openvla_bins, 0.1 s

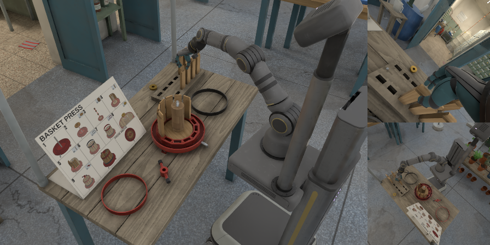R -2 -277 1624, 1 72 70, -87 -34 36, 27, tips 12 19 105, 18 59 105, 4 59 105. Base. Camera 1108, 0 -71 -70

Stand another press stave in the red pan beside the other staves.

128 135 135 128 128 128 87 128 128 128 128 128 128 128 128 128 128 128 128
